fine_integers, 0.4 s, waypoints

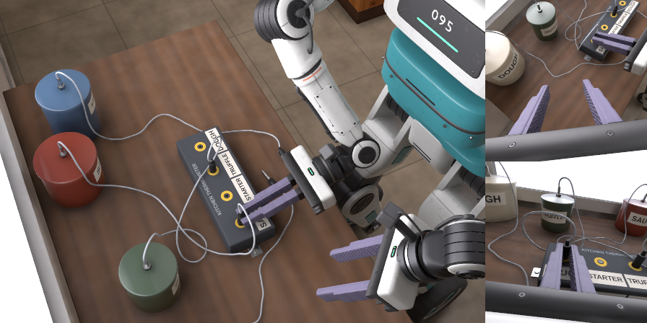R 535 -19 64, 95 -14 -29, -14 -99 0, 13. L 520 212 206, 34 -48 -81, -82 -57 0, 60. Camera 849 465 1110, -30 -47 -83, -83 55 -1
53474,-1870,6439,24459,-1790,18237,1252,52023,21247,20574,24263,-12755,7929,6029

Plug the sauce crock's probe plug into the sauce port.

53493,-1872,5197,24971,-1669,17618,26,52258,21260,20449,24270,-12742,7877,6029
